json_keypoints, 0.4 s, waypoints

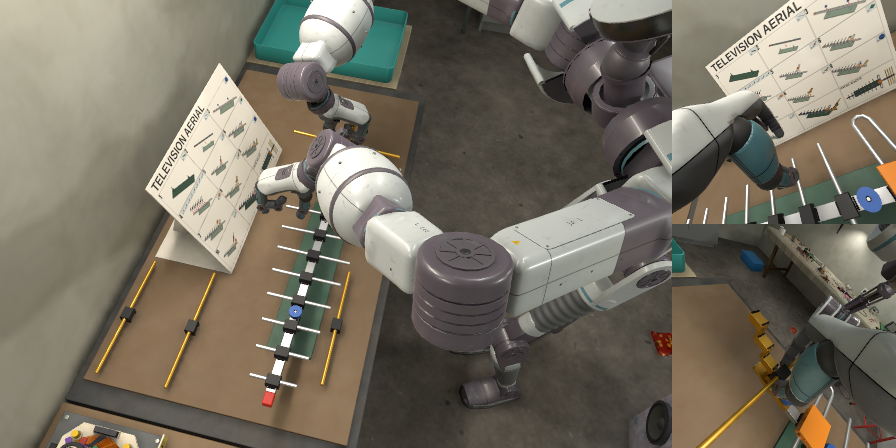R 533 -272 142, 0 1 -100, -100 -5 0, 14, tips 24 34 153, 25 81 154, 9 56 78. L 709 -71 148, -1 -1 -100, -96 28 1, 39, tips 21 -17 153, 21 -98 154, 9 -55 93. Base. Camera 730 688 1119, -11 -59 -80, -99 13 5
{"right": {"points": [533.2, -274.0, 261.9, 549.9, -271.5, 141.9, 515.9, -273.3, 141.9], "thumb": [23.6, 33.7, 152.7], "index": [24.6, 80.6, 154.4], "middle": [8.8, 55.8, 78.3]}, "left": {"points": [710.7, -69.9, 268.1, 681.0, -63.0, 148.3, 737.9, -79.4, 147.9], "thumb": [21.4, -16.9, 152.7], "index": [21.2, -98.5, 154.4], "middle": [8.9, -54.7, 92.6]}, "base": [0.0, 0.0, 0.000]}

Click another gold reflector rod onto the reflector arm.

{"right": {"points": [532.7, -274.9, 257.3, 542.6, -272.5, 137.3, 522.7, -273.5, 137.3], "thumb": [29.0, 72.8, 137.6], "index": [30.1, 42.4, 137.2], "middle": [8.8, 55.8, 78.2]}, "left": {"points": [774.1, 4.6, 261.9, 744.0, 3.2, 142.0, 803.6, 4.7, 141.8], "thumb": [21.3, -16.4, 152.7], "index": [21.2, -98.7, 154.4], "middle": [8.9, -54.7, 92.1]}, "base": [0.1, 0.0, 0.000]}
